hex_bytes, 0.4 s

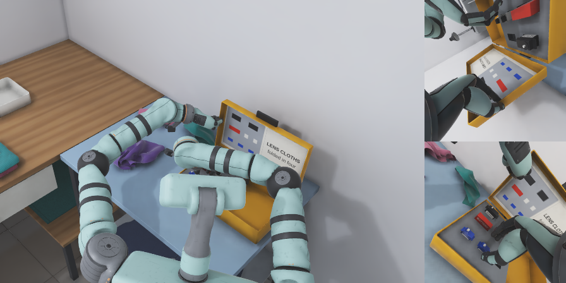R 31 1020 1015, -1 100 2, 66 -1 75, 36, tips 13 15 105, 17 63 106, 3 64 106. L 78 928 1193, 62 34 71, -75 0 66, 0, tips 13 -32 104, 14 -42 105, 6 -37 54. Base. Camera 1910, 4 65 76, 100 -6 0

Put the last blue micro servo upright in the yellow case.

6B385B64E7F27D376B894800800800800800800800800800800800800800800800FFF800800800800800800800800800800800800
